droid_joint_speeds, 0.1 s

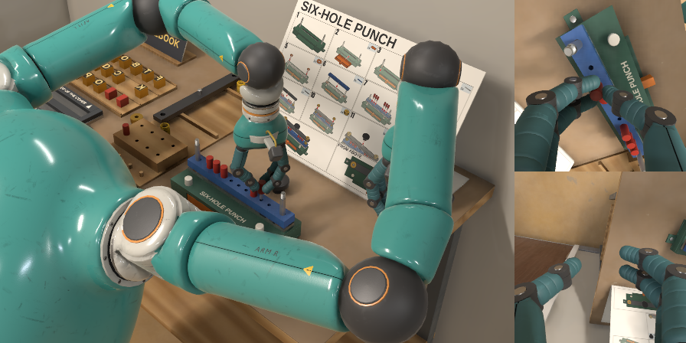R joints 153 112 -93 111 -66 112 109, 381 -413 213, 0 0 -100, -25 97 0, 40, tips 0 -29 146, 12 28 146, -12 28 146. L joints 134 22 -72 93 -76 93 -107, 372 -132 102, 0 0 -100, -88 48 0, 2, tips 0 10 145, 12 -8 147, -12 -10 147. Torso joints 348. Base. Camera -308 -796 909, 55 54 -64, 71 -71 1

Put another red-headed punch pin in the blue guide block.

[0.00, 0.00, 0.00, 0.00, 0.00, 0.00, 0.00, 0.68, 0.000, 0.000, 0.000, 0.000, 0.000, 0.000, 0.000, 0.000, 0.000, -0.03, 0.01, -0.02, 0.01, -0.03, -0.02, -0.02, 1.00, 0.000, 0.000, 0.000, 0.000, 0.000, 0.000, 0.000, 0.000, 0.000, 0.000, 0.000, 0.000, 0.00]
